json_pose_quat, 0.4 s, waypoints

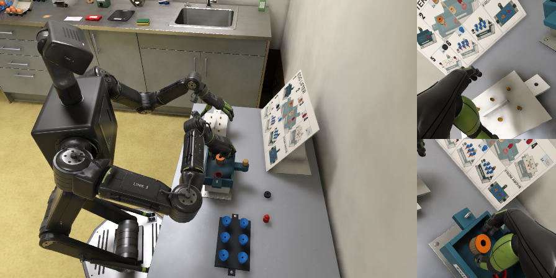R 501 -7 91, 0 0 -100, 100 6 0, 44, tips 15 17 124, 24 76 125, 6 76 125, -10 41 61, -22 40 55. L 528 255 71, 1 1 -100, -96 29 0, 96, tips 15 29 113, 21 -123 113, 4 -123 115, -13 -124 111, -29 -118 91. Base. Camera 329 -750 938, 11 70 -70, 99 -15 1
{"right": {"position": [0.501, -0.007, 0.091], "rotation": [0.001, -0.685, -0.728, 0.000], "gripper": 0.044, "thumb": [0.015, 0.017, 0.124], "index": [0.024, 0.076, 0.125], "middle": [0.006, 0.076, 0.125], "ring": [-0.010, 0.041, 0.061], "little": [-0.022, 0.040, 0.055]}, "left": {"position": [0.528, 0.255, 0.071], "rotation": [0.005, -0.597, 0.802, 0.001], "gripper": 0.096, "thumb": [0.015, 0.029, 0.113], "index": [0.021, -0.123, 0.113], "middle": [0.004, -0.123, 0.115], "ring": [-0.013, -0.124, 0.111], "little": [-0.029, -0.118, 0.091]}, "base": [0.000, 0.000, 0.000]}

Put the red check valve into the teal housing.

{"right": {"position": [0.525, -0.051, 0.151], "rotation": [0.002, -0.685, -0.728, -0.001], "gripper": 0.031, "thumb": [0.015, 0.021, 0.124], "index": [0.024, 0.072, 0.126], "middle": [0.007, 0.073, 0.125], "ring": [-0.010, 0.040, 0.066], "little": [-0.021, 0.039, 0.059]}, "left": {"position": [0.527, 0.255, 0.070], "thumb": [0.016, 0.029, 0.113], "middle": [0.004, -0.124, 0.114], "ring": [-0.013, -0.123, 0.110], "little": [-0.029, -0.120, 0.089]}}
